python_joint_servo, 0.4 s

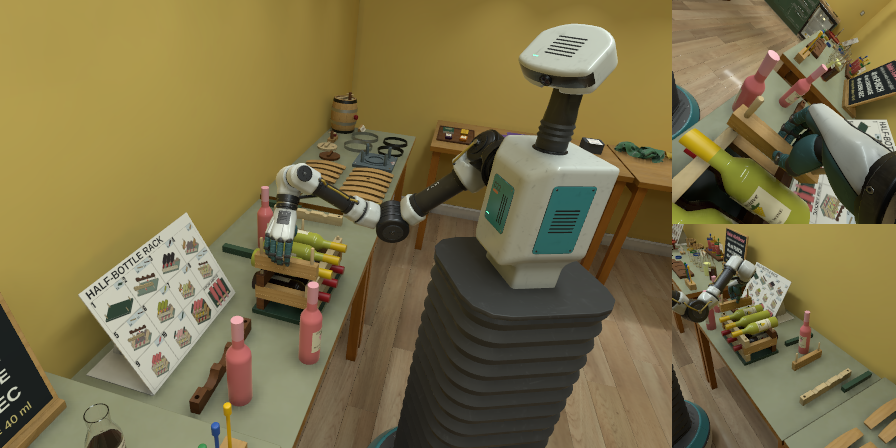R joints 33 19 89 57 -107 -59, 511 -246 214, 0 1 -100, 26 97 1, 18, tips 16 31 124, 21 65 125, 4 63 125, -12 61 122, -28 60 109. Torso joints 441. Base. Camera 570 783 902, -16 -86 -48, -99 14 7
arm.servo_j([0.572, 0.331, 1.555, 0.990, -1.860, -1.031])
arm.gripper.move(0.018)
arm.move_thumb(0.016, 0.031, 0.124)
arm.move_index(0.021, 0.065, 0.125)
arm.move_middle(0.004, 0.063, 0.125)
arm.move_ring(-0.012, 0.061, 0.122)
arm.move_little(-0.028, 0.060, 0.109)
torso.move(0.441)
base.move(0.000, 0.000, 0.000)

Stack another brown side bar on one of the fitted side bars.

arm.servo_j([0.558, 0.331, 1.554, 0.981, -1.840, -1.027])
arm.gripper.move(0.004)
arm.move_thumb(0.015, 0.055, 0.115)
arm.move_index(0.021, 0.050, 0.120)
arm.move_middle(0.004, 0.055, 0.122)
arm.move_ring(-0.012, 0.057, 0.121)
